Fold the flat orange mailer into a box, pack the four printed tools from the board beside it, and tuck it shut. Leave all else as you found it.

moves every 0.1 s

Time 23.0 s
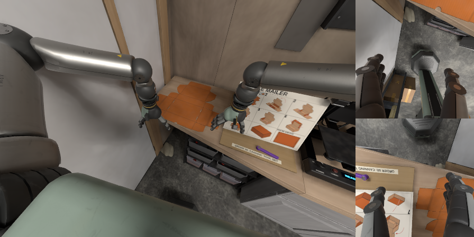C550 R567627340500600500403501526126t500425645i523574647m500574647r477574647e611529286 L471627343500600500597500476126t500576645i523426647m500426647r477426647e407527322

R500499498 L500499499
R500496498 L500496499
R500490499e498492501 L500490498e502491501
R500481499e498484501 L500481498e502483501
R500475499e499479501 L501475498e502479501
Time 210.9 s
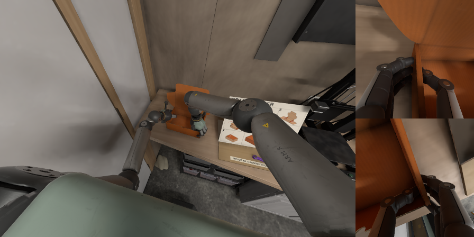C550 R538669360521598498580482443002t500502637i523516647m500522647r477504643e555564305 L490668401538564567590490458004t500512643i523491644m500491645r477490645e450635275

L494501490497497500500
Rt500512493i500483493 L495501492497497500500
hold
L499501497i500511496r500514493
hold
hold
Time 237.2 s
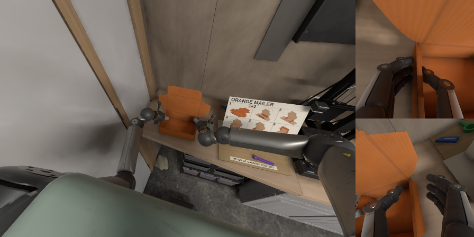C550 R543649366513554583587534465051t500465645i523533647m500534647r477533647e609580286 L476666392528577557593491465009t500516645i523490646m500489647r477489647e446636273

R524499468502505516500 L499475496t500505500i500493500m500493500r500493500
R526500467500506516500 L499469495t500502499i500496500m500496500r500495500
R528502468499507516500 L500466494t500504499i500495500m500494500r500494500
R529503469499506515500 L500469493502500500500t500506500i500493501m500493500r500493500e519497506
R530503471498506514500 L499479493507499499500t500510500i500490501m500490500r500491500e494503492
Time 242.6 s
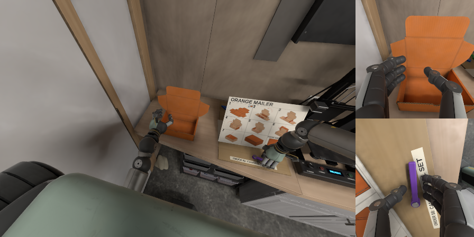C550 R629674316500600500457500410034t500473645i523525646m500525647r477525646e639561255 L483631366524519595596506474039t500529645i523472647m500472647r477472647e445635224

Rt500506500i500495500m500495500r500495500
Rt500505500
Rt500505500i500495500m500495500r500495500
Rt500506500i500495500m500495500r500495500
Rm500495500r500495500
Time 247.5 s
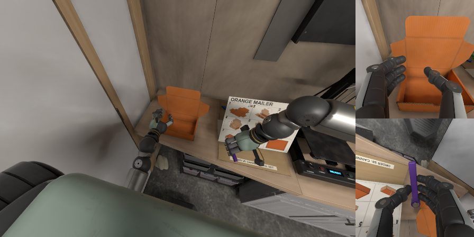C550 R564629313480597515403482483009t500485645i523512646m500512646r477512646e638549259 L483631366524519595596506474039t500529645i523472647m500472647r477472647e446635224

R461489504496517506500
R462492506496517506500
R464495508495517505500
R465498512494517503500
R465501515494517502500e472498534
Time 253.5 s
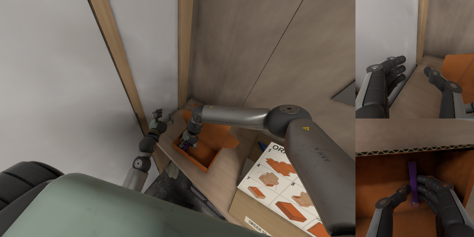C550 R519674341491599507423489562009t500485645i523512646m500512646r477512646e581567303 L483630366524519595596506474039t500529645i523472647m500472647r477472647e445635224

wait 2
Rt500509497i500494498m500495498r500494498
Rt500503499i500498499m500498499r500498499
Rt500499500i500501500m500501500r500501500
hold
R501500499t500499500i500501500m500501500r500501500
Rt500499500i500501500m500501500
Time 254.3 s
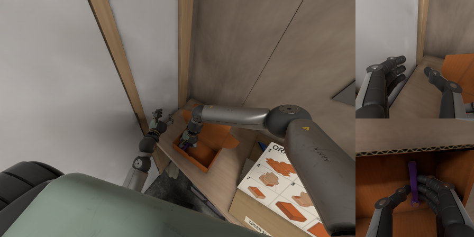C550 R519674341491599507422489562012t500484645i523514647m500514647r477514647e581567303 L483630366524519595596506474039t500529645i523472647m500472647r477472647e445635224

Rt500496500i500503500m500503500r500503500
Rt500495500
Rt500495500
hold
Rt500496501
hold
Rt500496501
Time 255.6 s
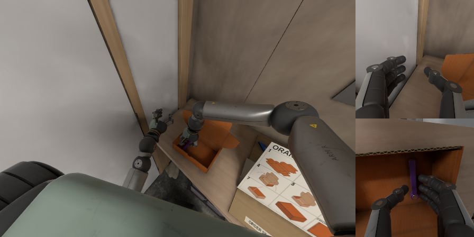C550 R519666341491599507423489562021t500478645i523517647m500517647r477517647e582564303 L483630366524519595596506474039t500529645i523472647m500472647r477472647e445635224

R500461499e507476500
R501457499t500500499i500503500m500503500r500503500e506472500
R506458497500499501500t500495500i500506500m500506500r500506500
R511462495501497502500t500492500i500509500m500509500r500509500
R515458493502496502500t500489500i500511500m500511500r500511500
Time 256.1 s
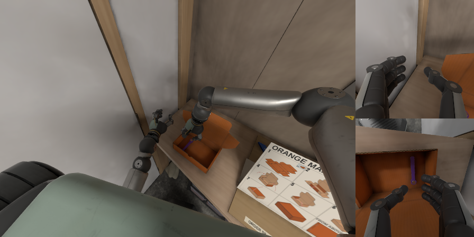C550 R521648341489599508422487561028t500476645i523522647m500522647r477522647e590552301 L483631366524519595596506474039t500529645i523472647m500472647r477472647e446635224

R516452492503496502500t500488500i500511500m500512500r500511500
R516450492504496502500t500490500i500509500m500509500r500509500e527469485
R516450492504496502500
R516449493505495502500e524466480
R518449495505495502500e523462477
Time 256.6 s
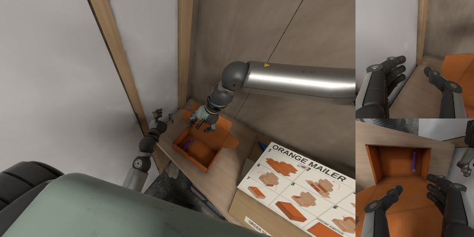C550 R531617337484597516417478551052t500464645i523534647m500534647r477534647e604534293 L483630366524519595596506474039t500529645i523472647m500472647r477472647e445635224

R521451497505495502500m500501500e523468475
R523453499506495502500e524477474
R528457502507494501500
R533461504506493500500
R540470507505492500500
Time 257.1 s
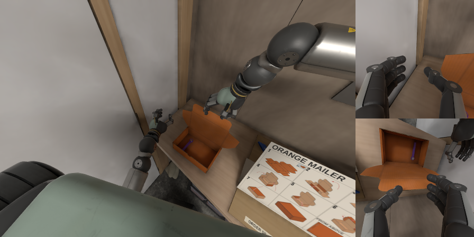C550 R546594339479595525413471539053t500464645i523534647m500535647r477534647e618522278 L483630366524519595596506474039t500529645i523472647m500472647r477472647e445635224

R545480509505490499500
R548493508503489498500
R549504506501490498500e517505480
R549514504500490497500e514507484
R546520502499490496500e511509489
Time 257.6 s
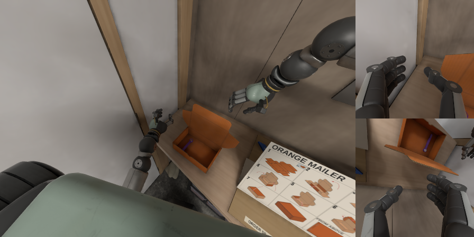C550 R573595343477595523406473520053t500464645i523534647m500535647r477534647e629524265 L483630366524519595596506474039t500529645i523472647m500472647r477472647e445636224

R544526499498491495500e509511492
R542528497498492495500e507510494
R541530496498493495500
R539532496498493495500
R538534494497493495500
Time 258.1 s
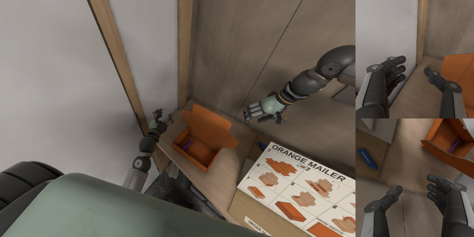C550 R596612342482597516402481506053t500464645i523534647m500535647r477534647e634530261 L483630366524519595596506474039t500529645i523472647m500472647r477472647e445635224

R538533494497493495500
R537534493497494495500
R535534493497494495500e500509504
R535535492497494494500e500513505
R535535493497494494500e500517506
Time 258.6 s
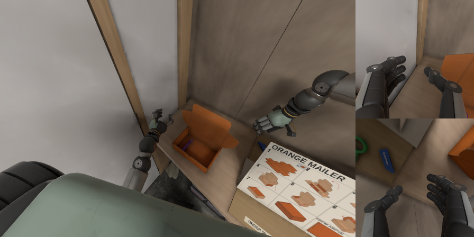C550 R615629338489599509401489496053t500464645i523534647m500535647r477534647e635537262 L483630366524519595596506474039t500529645i523472647m500472647r477472647e445635224

R535537492497494495500e499514506
R534537493497494495500e496513510
R533537492497494495500
R532535493497494495500
R527529494498495496500
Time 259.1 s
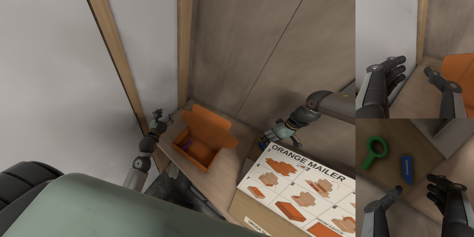C550 R636652334497600501401498484053t500464645i523534647m500535647r477534647e633546266 L483630366524519595596506474039t500529645i523472647m500472647r477472647e445635224

R519521496499496497500
R510511497
R502502498500499499500
hold
hold
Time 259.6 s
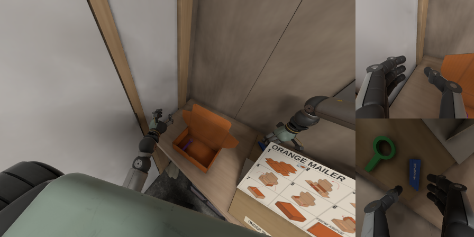C550 R640656334499600500402499481053t500464645i523534647m500535647r477534647e633549268 L483630366524519595596506474039t500529645i523472647m500472647r477472647e445635224

hold
hold
R498499500
R497498500
hold
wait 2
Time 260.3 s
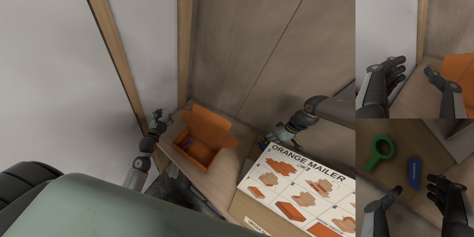C550 R640656334499600500402500481053t500464645i523534647m500535647r477534647e632549268 L483630366524519595596506474039t500529645i523472647m500472647r477472647e445635224

R499510498500504500500t500501500m500499500
R499520497500507500500
R499524498500508500500
R500524498500508500500
R499522498500505499500
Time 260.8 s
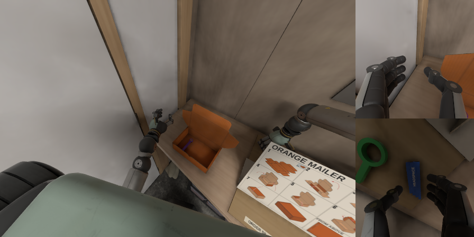C550 R640666333499600500400499492052t500464645i523534647m500534647r477534647e631555270 L483630366524519595596506474039t500529645i523472647m500472647r477472647e445635224

R498519499
R499514499
R499509499
R499504499
hold
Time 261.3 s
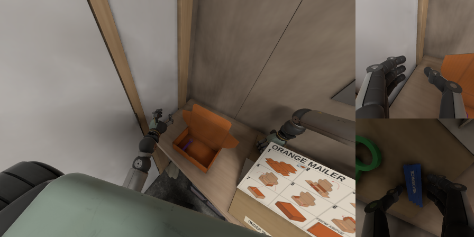C550 R640673333500600500400500493052t500464645i523534647m500534647r477534647e630560271 L483630366524519595596506474039t500529645i523472647m500472647r477472647e445635224

Rt500504500i500496500m500496500r500496500
Rt500505500i500495500m500495500r500495500
Rt500505500m500495500r500495500
Rt500505500i500495500m500495500r500495500
Rt500505500i500495500m500495500r500495500
Rt500505500i500495500m500495500r500495500
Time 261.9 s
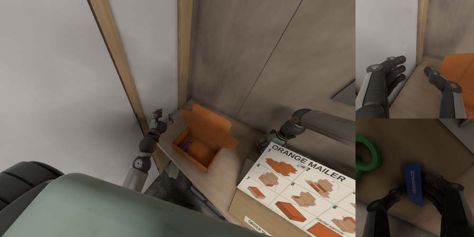C550 R641673333500600500400500493040t500469645i523529647m500527647r477528647e630560271 L483630366524519595596506474039t500529645i523472647m500472647r477472647e445635224

Rt500505500i500495500m500495500r500494500
Rt500506500i500495500m500495500r500495500
Ri500495500m500495500r500495500
Rt500506500i500495500m500495500r500495500
Rt500501500i500495500m500499500r500494500
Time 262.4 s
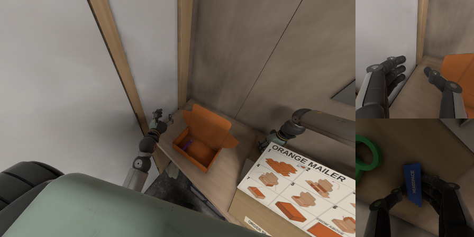C550 R641673333500600500400500493030t500474645i523522647m500522647r477522647e630560271 L483630366524519595596506474039t500529645i523472647m500472647r477472647e445635224

Ri500495500r500499500
Rt500505498i500499499m500498499r500498499
Rt500511497i500497499m500495499r500496499
Rt500516495i500495498m500493498r500493498
Ri500494498m500493498r500493498
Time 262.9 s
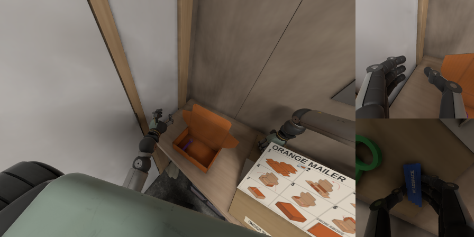C550 R640673333500600500400500493027t500475645i523521647m500520647r477520647e630560271 L483630366524519595596506474039t500529645i523472647m500472647r477472647e445635224

hold
Rm500492498
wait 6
R499499499
R499496499
R499491499
R498485499
R498480499
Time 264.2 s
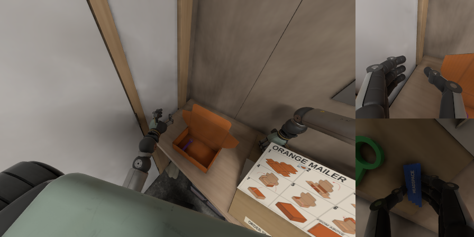C550 R640670333500600500400500493027t500475645i523521646m500520647r477520647e631558270 L483630366524519595596506474039t500529645i523472647m500472647r477472647e445635224

R498475498
R499478498
R499489499
hold
hold
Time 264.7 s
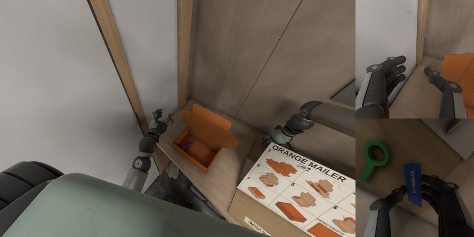C550 R640663333500600500400500493027t500475645i523521646m500520647r477520647e632553268 L483630366524519595596506474039t500529645i523472647m500472647r477472647e445635224

hold
R493485501502503503500
R487471503505505505500
R480461504506506505500
R474458505505506506500
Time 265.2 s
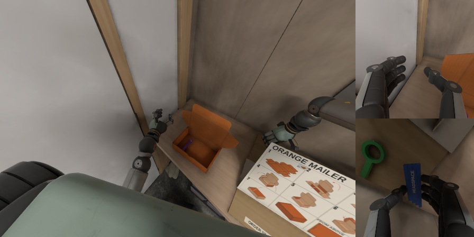C550 R635653334495600506400495500027t500475645i523521646m500520647r477520647e636549262 L483630365524519595596506474039t500529645i523472647m500472647r477472647e445635224

R471456507505505506500
R469457507505504505500e503483491
R468458507504504504500
R467457506504504504500
R465459505504504505500
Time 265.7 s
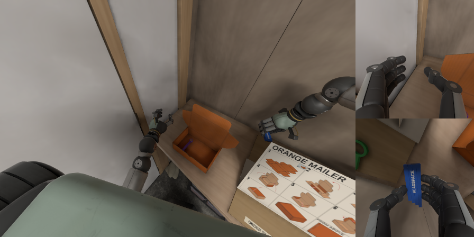C550 R619630339487598516401485507027t500475645i523521646m500520647r477520647e638541256 L483630366524519595596506474039t500529645i523472647m500472647r477472647e445635224

R464460504504504505500
R464461504504505505500
R462462503504505504500
R460465502503504504500e496487503
R459466502503504505500
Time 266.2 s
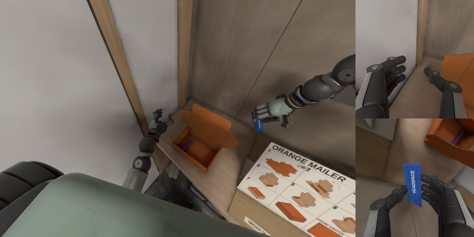C550 R601611341481595524404477514027t500475645i523521646m500520647r477520647e638535255 L483630366524519595596506474039t500529645i523472647m500472647r477472647e445635224

R458467501503504505500
R456469500502504504500
R454472499502505504500
R452475498501505504500e490488513
R450479496501505504500e487487516
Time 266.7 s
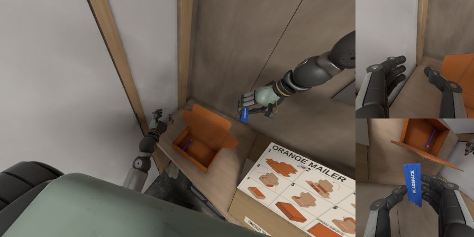C550 R575593342475592530408468522027t500475645i523521646m500520647r477520647e634529260 L483630366524519595596506474039t500529645i523472647m500472647r477472647e445635224

R448483494500505503500e485488519
R448489492499505503500e483490522
R448496491498505503500
R449505490497505502500
R450514489496505501500
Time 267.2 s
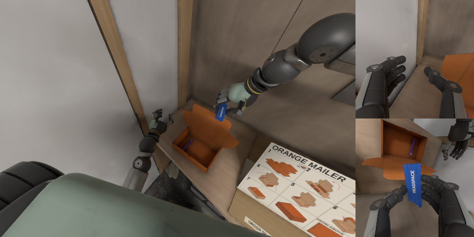C550 R547590338474592530412465532027t500475645i523521646m500520647r477520647e624524272 L483630366524519595596506474039t500529645i523472647m500472647r477472647e445635224

R454523489494506500500
R461531490493506499500e469505531
R468538491492505498500e470509529
R475544492492505497500
R482547495492505496500 L500499499
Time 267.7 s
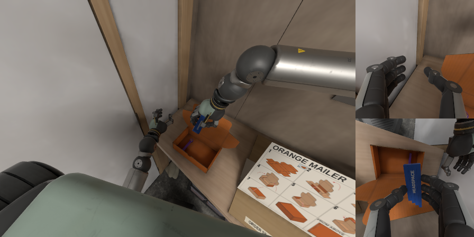C550 R529605333479595521415472544027t500475645i523521646m500520647r477520647e608528289 L483630366524519595596506474039t500529645i523472647m500472647r477472647e445635224

R488549496492505496500
R493550498493505495500
R497551499493505495500e475524517
R500551501492505494500
R502547502493506493500
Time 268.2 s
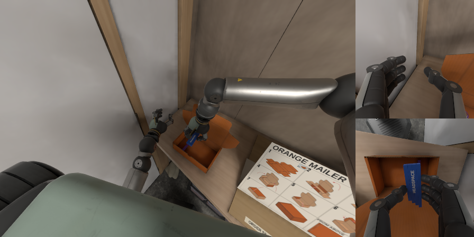C550 R524637332492599506418489556027t500475645i523521646m500520647r477520647e594542299 L483630366524519595596506474039t500529645i523472647m500472647r477472647e445635224

R503537501494506493500
R503526500496505495500e481508507
R502512499498503497500
R501502499t500513496m500492497r500492497
hold
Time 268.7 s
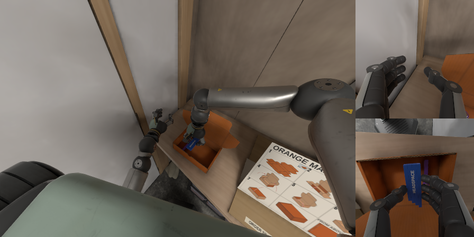C550 R525649333500600500422500563027t500475645i523521646m500520647r477520647e585547302 L483630365524519595596506474039t500529645i523472647m500472647r477472647e446635224

hold
hold
hold
R501500499
hold
hold
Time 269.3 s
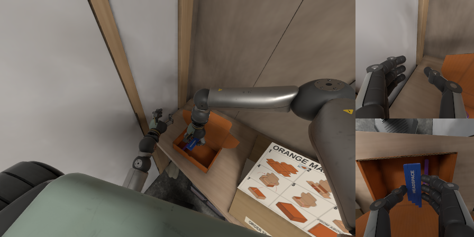C550 R526649333500600500422500563027t500475645i523521646m500520646r477520646e586547303 L483630366524519595596506474039t500529645i523472647m500472647r477472647e445635224

R501499498
hold
hold
R504511503
R507525507
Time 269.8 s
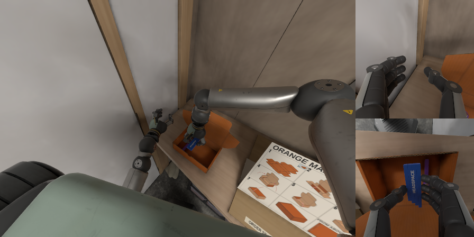C550 R527651334500600500422500563027t500475645i523521646m500520646r477520646e586548303 L483630366524519595596506474039t500529645i523472647m500472647r477472647e445635224

R505533505
R502536501
R500534498e493520501
R500528498e493516501
R500520499e495513500
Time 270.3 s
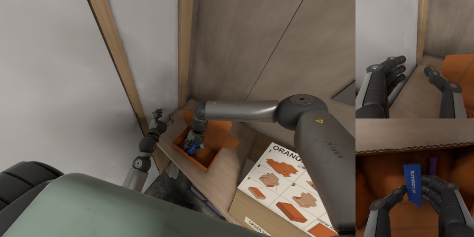C550 R528669335500600500422500563027t500475645i523521646m500520646r477520646e583559303 L483630366524519595596506474039t500529645i523472647m500472647r477472647e445635224

R500514499e496510500
R500510499
R500507499
R500502499
R500500498
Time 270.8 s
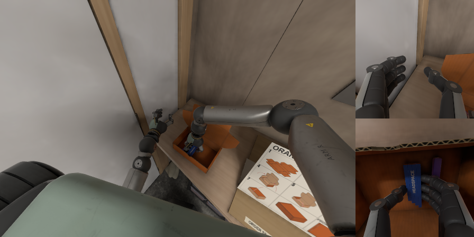C550 R528675335500600500422500563027t500475645i523520646m500520646r477520646e581563303 L483630366524519595596506474039t500529645i523472647m500472647r477472647e445635224

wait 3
Rt500510497i500495498m500494498r500495498
Rt500503499i500498499m500498499r500498499
Rt500499500i500501500m500501500r500501500
hold
Ri500501500m500501500r500501500
Rt500499500i500501500m500501500r500501500
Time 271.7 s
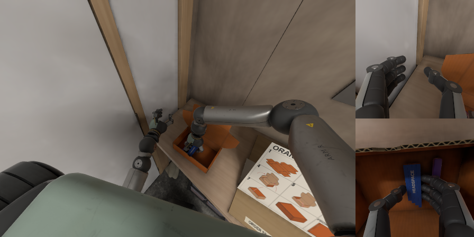C550 R528675335500600500422500563031t500474645i523522646m500522646r477521646e581563303 L483630366524519595596506474039t500529645i523472647m500472647r477472647e445635224

Rt500497500i500503500m500503500r500503500
Rt500496500i500503500m500503500
Rt500498500i500504500m500503500r500503500
Rm500503500r500503500
Rt500501500
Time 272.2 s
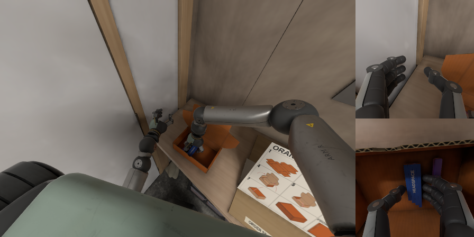C550 R528675335500600500422500563037t500471645i523526646m500525647r477525647e581563303 L483630366524519595596506474039t500529645i523472647m500472647r477472647e445635224

R500500499
hold
hold
hold
R501493499
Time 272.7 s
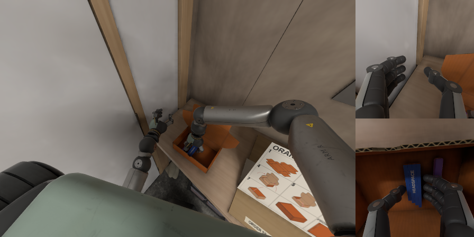C550 R528675335500600500422500563038t500471645i523527646m500527647r477526647e581563303 L483630366524519595596506474039t500529645i523472647m500472647r477472647e445635224

R501484499
R500475499
R500468499
R501461499
R501456498t500499500i500502500m500502500r500502500e507471498
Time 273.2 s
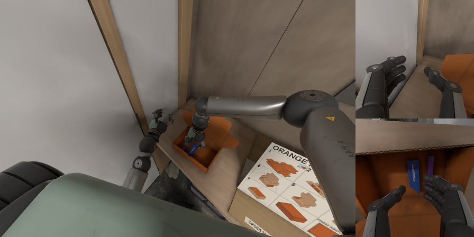C550 R528658335500600500422500563038t500471645i523527646m500527647r477526647e585555303 L483630366524519595596506474039t500529645i523472647m500472647r477472647e445635224

R505458495501500502500t500498500m500503500r500503500e517471495
R508461492501500504500i500502500 Le501501502
R511458489502500505500m500501500
R513453487503500504500
R513449487504500503500e530470481
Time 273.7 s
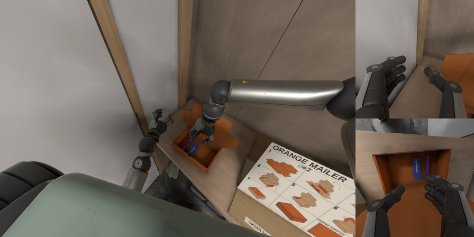C550 R533634330493600505422491562042t500470645i523529647m500529647r477529647e598541297 L483630366524519595596506474039t500529645i523472647m500472647r477472647e445635224

R514449488505500503500e526463478
R516451490505500503500e525461474
R519451492505500503500e527468471
R525454495505500504500e531478467
R530458498505500505500e534485463
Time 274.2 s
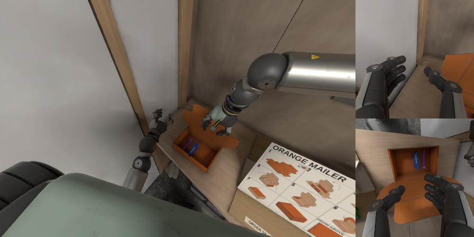C550 R544608327486598515424479561042t500470645i523529647m500529647r477529647e615523282 L483630366524519595596506474039t500529645i523472647m500472647r477472647e445635224

R537463501505499505500
R542469504505499505500
R546480507504499505500
R549489509503499505500
R551498510502499504500e522512469
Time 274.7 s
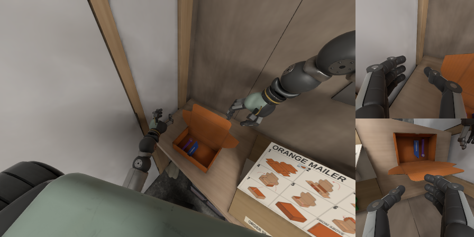C550 R568596331475594522425467557042t500470645i523529647m500529647r477529647e632525261 L483630366524519595596506474039t500529645i523472647m500472647r477472647e445636225

R550505509501499503500e516511476
R549510507e513512481
R548515505e510512485
R547518504e507511489
R546520502499499498500e505509493
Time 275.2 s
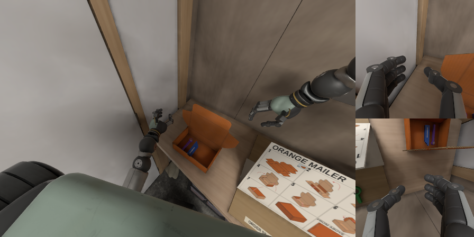C550 R596604335473594522425465557042t500470645i523529647m500529647r477529647e639531250 L483630366524519595596506474039t500529645i523472647m500472647r477472647e445636224

R545522499498499497500e503508497
R544524498498500496500e503509498
R543526496498500495500e502507499
R542527494498500495500
R541527493498500494500
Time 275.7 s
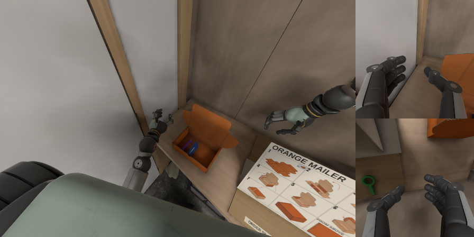C550 R621619333480596518422473557042t500470645i523529647m500529647r477529647e641536247 L483630366524519595596506474039t500529645i523472647m500472647r477472647e445635224

R541527492498501494500
R540529491498501493500
R539528490498500493500
R539529489498500493500
R538530489498500493500
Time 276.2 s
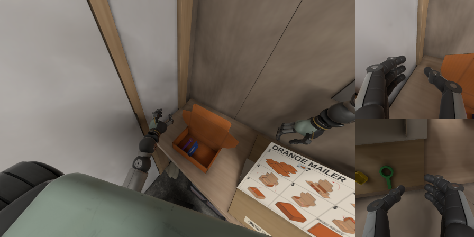C550 R644635328491599513420485558042t500470645i523529647m500529647r477529647e642541248 L483630366524519595596506474039t500529645i523472647m500472647r477472647e445635224

R538531488498500492500
R538531489498500492500
R538531489498500493500
R536530490499500493500
R530525491500500494500
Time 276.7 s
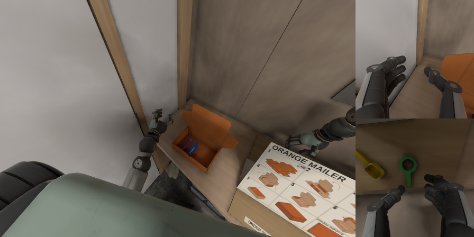C550 R665653323504599510419498558042t500470645i523529647m500529647r477529647e641548251 L483630366524519595596506474039t500529645i523472647m500472647r477472647e445635224

R522518493500500496500
R511509497
hold
R498498499500500499500
R498498499
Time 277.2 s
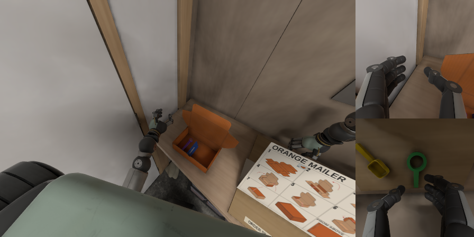C550 R670657322507599510419500558042t500470645i523529647m500529647r477529647e641551252 L483630366524519595596506474039t500529645i523472647m500472647r477472647e445635224

hold
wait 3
R497498499
hold
hold
hold
